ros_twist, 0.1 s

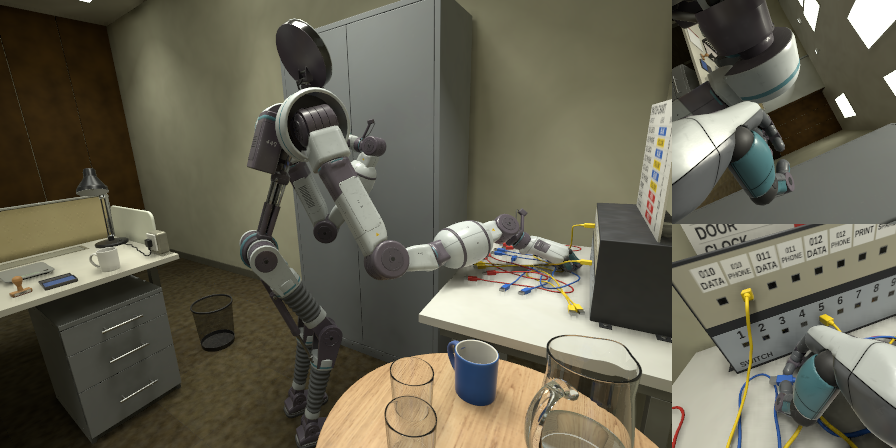R 783 -581 782, 72 -1 -70, 0 -100 1, 0, tips 24 44 133, 27 74 135, 9 54 83. L 313 238 1276, 17 97 18, 98 -18 1, 7, tips 24 -39 133, 26 -78 136, 9 -54 93. Base. Camera -336 -1247 1251, 38 89 -24, 91 -40 -7

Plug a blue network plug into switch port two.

right_twist: {linear: {x: 0.000, y: 0.000, z: 0.000}, angular: {x: 0.00, y: 0.00, z: 0.00}}
right_gripper: {position: 0.000}
right_thumb: {thumb_x: 0.000, thumb_y: 0.000, thumb_z: 0.000}
right_index: {index_x: 0.000, index_y: 0.000, index_z: 0.000}
right_middle: {middle_x: 0.000, middle_y: 0.000, middle_z: 0.000}
left_twist: {linear: {x: 0.000, y: 0.000, z: 0.000}, angular: {x: 0.00, y: 0.00, z: 0.00}}
left_gripper: {position: 0.007}
left_thumb: {thumb_x: 0.000, thumb_y: 0.000, thumb_z: 0.000}
left_index: {index_x: 0.000, index_y: 0.000, index_z: 0.000}
left_middle: {middle_x: 0.000, middle_y: 0.000, middle_z: 0.000}
cmd_vel: {linear: {x: 0.000, y: 0.000}, angular: {z: 0.00}}
